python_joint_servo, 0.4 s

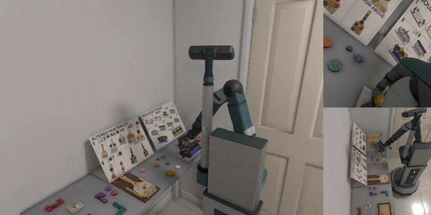R joints -80 11 137 -5 1, 114 429 82, -1 -1 -100, 18 98 -1, 12, tips 15 25 125, 15 62 124, 6 43 74. Torso joints 614. Base. Camera -1021 -301 870, 74 59 -33, 62 -79 -3
arm.servo_j([-1.401, 0.199, 2.388, -0.080, 0.019])
arm.gripper.move(0.012)
arm.move_thumb(0.015, 0.025, 0.125)
arm.move_index(0.015, 0.062, 0.124)
arm.move_middle(0.006, 0.043, 0.074)
torso.move(0.614)
base.move(0.000, 0.000, 0.000)

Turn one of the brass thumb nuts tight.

arm.servo_j([-1.376, 0.206, 2.376, -0.086, 0.009])
arm.gripper.move(0.018)
arm.move_index(0.015, 0.071, 0.126)
arm.move_middle(0.006, 0.044, 0.073)
base.move(0.001, 0.000, -0.003)
